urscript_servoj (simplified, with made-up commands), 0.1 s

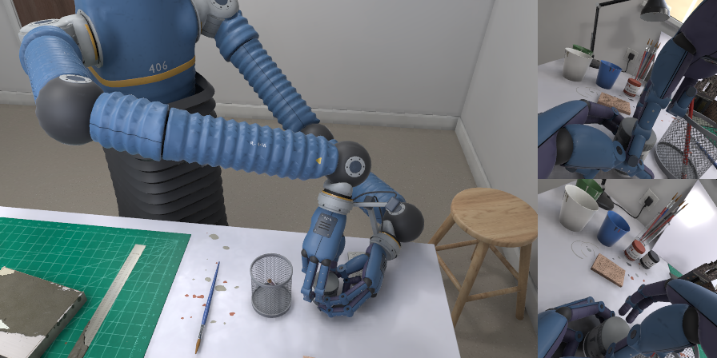R joints 107 14 -110 73 73 -96 126, 897 -50 61, 0 1 -100, 39 -92 -1, 65, tips 15 1 143, 24 81 142, 6 81 142, -9 34 62. L joints 57 11 -30 64 95 -66 10, 884 -49 24, -46 -80 -37, -86 50 -1, 43, tips 15 -19 147, 24 -75 143, 6 -79 144, -10 -36 58. Torso joints 234. Camera 1272 -468 735, -63 48 -61, 61 79 -1
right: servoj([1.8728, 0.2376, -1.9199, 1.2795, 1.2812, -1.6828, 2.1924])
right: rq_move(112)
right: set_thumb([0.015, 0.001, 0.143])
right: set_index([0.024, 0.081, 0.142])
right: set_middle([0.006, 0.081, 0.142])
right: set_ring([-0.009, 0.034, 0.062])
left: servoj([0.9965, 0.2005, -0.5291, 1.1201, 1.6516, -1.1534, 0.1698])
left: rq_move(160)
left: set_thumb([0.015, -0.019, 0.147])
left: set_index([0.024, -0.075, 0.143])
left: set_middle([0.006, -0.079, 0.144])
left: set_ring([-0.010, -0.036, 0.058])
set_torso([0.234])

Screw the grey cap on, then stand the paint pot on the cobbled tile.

right: servoj([1.8721, 0.2359, -1.9210, 1.2785, 1.2805, -1.6836, 2.1937])
right: rq_move(100)
right: set_thumb([0.015, -0.005, 0.141])
right: set_index([0.024, 0.083, 0.142])
right: set_ring([-0.009, 0.032, 0.068])
left: servoj([0.9979, 0.2012, -0.5321, 1.1206, 1.6482, -1.1537, 0.1765])
left: rq_move(193)
left: set_thumb([0.019, -0.058, 0.142])
left: set_index([0.021, -0.050, 0.136])
left: set_middle([0.006, -0.053, 0.134])
